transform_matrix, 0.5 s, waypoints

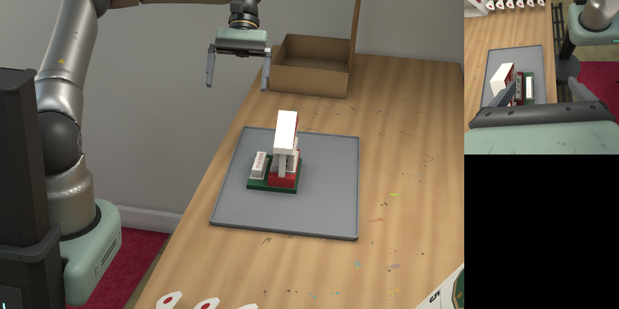R 408 -268 209, -64 -4 -77, -6 100 0, 110. Base. Camera -1031 -564 805, 87 18 -47, 22 -98 2
matrix: -0.766 -0.055 -0.640 0.408 -0.041 0.998 -0.037 -0.268 0.641 -0.002 -0.768 0.209; gripper: 0.110
base: 0.000 0.000 0.000

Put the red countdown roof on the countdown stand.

done
